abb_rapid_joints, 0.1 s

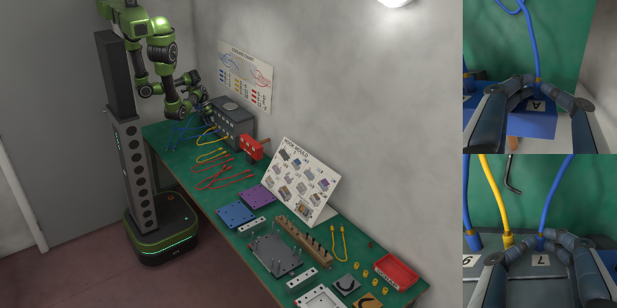R joints -38 4 87 -35 -102 -64, 440 -20 904, 10 9 -99, -18 98 7, 7, tips 0 -12 143, 12 13 145, -12 12 147. L joints -8 -3 102 -36 -101 -93, 443 220 948, -2 -8 -100, 7 99 -8, 7, tips 0 9 142, 12 -14 145, -12 -15 146. Torso joints 792. Base. Camera -582 -1905 2150, 44 69 -57, 84 -54 -1
T_ROB_R: MoveAbsJ [-37.8,4.0,87.0,-35.1,-101.8,-63.9], vmax, fine, tool0;
T_ROB_R: g_MoveTo 6.9;
T_ROB_R: Set_thumb [0.0,-11.6,142.6];
T_ROB_R: Set_index [11.5,13.0,145.2];
T_ROB_R: Set_middle [-11.5,11.8,147.2];
T_ROB_L: MoveAbsJ [-8.4,-2.8,102.5,-36.0,-101.0,-92.8], vmax, fine, tool0;
T_ROB_L: g_MoveTo 6.8;
T_ROB_L: Set_thumb [0.0,9.2,141.6];
T_ROB_L: Set_index [11.5,-14.0,145.4];
T_ROB_L: Set_middle [-11.5,-15.4,145.9];
Set_torso [792.0];
Set_base [0.0,0.0,0.0];

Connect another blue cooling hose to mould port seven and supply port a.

T_ROB_R: MoveAbsJ [-37.9,3.9,87.2,-35.1,-101.8,-63.9], vmax, fine, tool0;
T_ROB_R: g_MoveTo 6.5;
T_ROB_R: Set_thumb [0.0,-17.6,144.6];
T_ROB_R: Set_index [11.5,18.0,146.2];
T_ROB_R: Set_middle [-11.5,16.8,146.2];
T_ROB_L: MoveAbsJ [-8.4,-3.0,102.7,-36.0,-101.2,-93.0], vmax, fine, tool0;
T_ROB_L: g_MoveTo 8.7;
T_ROB_L: Set_thumb [0.0,18.2,144.6];
T_ROB_L: Set_index [11.5,-18.0,146.4];
T_ROB_L: Set_middle [-11.5,-18.4,145.9];
Set_base [0.2,0.0,0.0];
